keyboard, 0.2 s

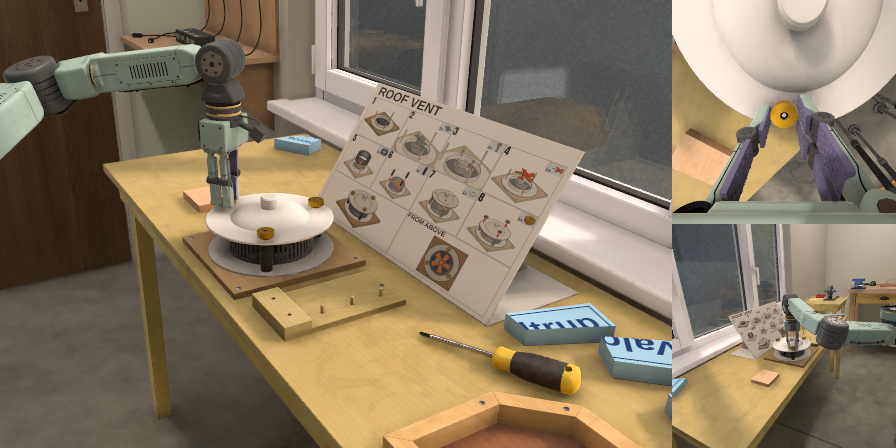R -197 468 1198, 0 100 0, -38 0 -93, 28. Base. Camera 568, 0 40 92, 100 -1 0

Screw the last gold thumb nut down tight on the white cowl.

> e23 x12
